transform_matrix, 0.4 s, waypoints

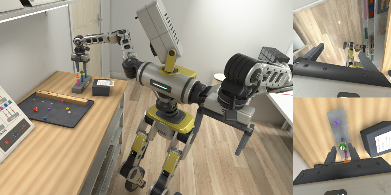R 30 -681 127, 0 0 -100, -47 88 0, 38. L 384 347 374, 0 0 -100, 0 -100 0, 110. Base. Camera 859 404 742, -72 -46 -52, -58 81 10
right matrix: -0.880 -0.475 -0.004 0.030 -0.475 0.880 -0.002 -0.681 0.004 0.000 -1.000 0.127; gripper: 0.038
left matrix: 1.000 0.001 0.000 0.384 0.001 -1.000 0.001 0.347 0.000 -0.001 -1.000 0.374; gripper: 0.110
base: 0.000 0.000 0.000

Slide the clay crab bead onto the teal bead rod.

right matrix: -0.876 -0.482 -0.004 0.057 -0.482 0.876 -0.002 -0.676 0.004 0.000 -1.000 0.177
left matrix: 1.000 0.001 0.000 0.384 0.001 -1.000 0.000 0.347 0.000 0.000 -1.000 0.374
base: -0.001 0.000 0.000
